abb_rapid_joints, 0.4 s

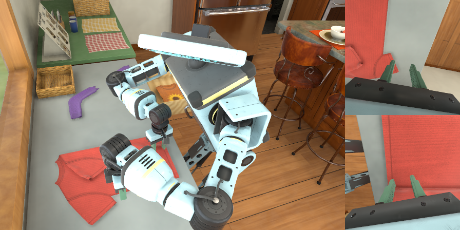R joints 98 7 -94 125 -109 96 13, 262 21 843, 0 0 -100, 97 25 0, 40. L joints 115 55 -82 112 91 -97 57, 469 267 961, -1 1 -100, 1 100 1, 40. Torso joints 407. Base. Camera 511 782 1741, -28 -70 -65, -94 33 5
T_ROB_R: MoveAbsJ [98.0,6.8,-93.7,125.1,-108.6,96.1,13.3], vmax, fine, tool0;
T_ROB_R: g_MoveTo 40.4;
T_ROB_L: MoveAbsJ [114.9,54.6,-82.5,112.0,91.4,-96.6,57.0], vmax, fine, tool0;
T_ROB_L: g_MoveTo 40.2;
Set_torso [406.5];
Set_base [0.0,0.0,0.0];

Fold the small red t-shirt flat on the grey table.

T_ROB_R: MoveAbsJ [101.1,1.7,-92.1,121.9,-104.8,96.4,1.0], vmax, fine, tool0;
T_ROB_L: MoveAbsJ [115.4,52.8,-84.6,109.0,90.7,-94.9,55.7], vmax, fine, tool0;
Set_torso [405.5];
Set_base [-0.1,0.1,0.0];
